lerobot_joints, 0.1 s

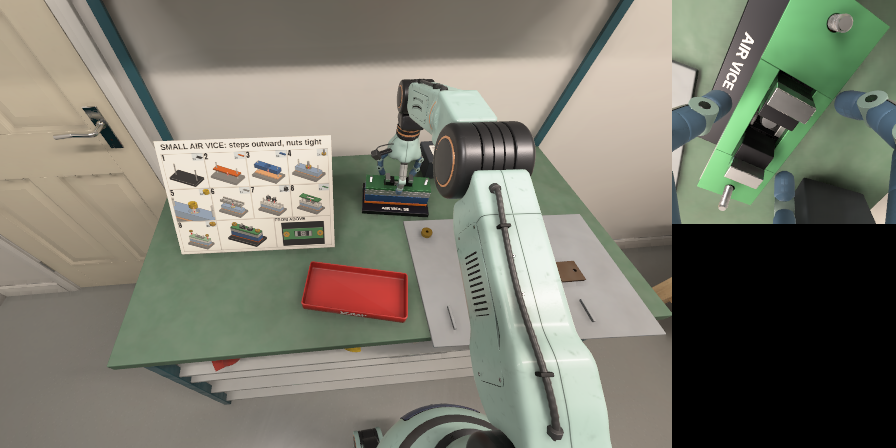R joints 3 59 48 0 69 6, 675 -37 90, -1 0 -100, 99 -16 -1, 85, tips 0 -51 147, 43 25 147, -44 26 147. Torso joints 315. Base. Head -5 52. Camera 44 203 700, 61 -5 -79, -9 -100 0
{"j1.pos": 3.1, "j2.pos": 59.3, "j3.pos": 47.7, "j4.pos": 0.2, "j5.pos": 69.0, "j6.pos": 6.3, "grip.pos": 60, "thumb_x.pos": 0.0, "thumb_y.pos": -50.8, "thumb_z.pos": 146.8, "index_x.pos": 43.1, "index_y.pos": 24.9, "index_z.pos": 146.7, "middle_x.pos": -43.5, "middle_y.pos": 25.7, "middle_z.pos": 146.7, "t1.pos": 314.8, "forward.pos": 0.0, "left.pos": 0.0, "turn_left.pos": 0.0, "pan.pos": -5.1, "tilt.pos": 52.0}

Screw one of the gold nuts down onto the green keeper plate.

{"j1.pos": 3.3, "j2.pos": 56.1, "j3.pos": 49.2, "j4.pos": 0.2, "j5.pos": 70.8, "j6.pos": 3.1, "grip.pos": 46, "thumb_x.pos": 0.0, "thumb_y.pos": -39.8, "thumb_z.pos": 146.8, "index_x.pos": 33.1, "index_y.pos": 18.9, "index_z.pos": 146.7, "middle_x.pos": -33.5, "middle_y.pos": 19.7, "middle_z.pos": 146.7, "t1.pos": 314.9, "forward.pos": 0.0, "left.pos": -0.1, "turn_left.pos": 0.0, "pan.pos": -5.1, "tilt.pos": 52.0}
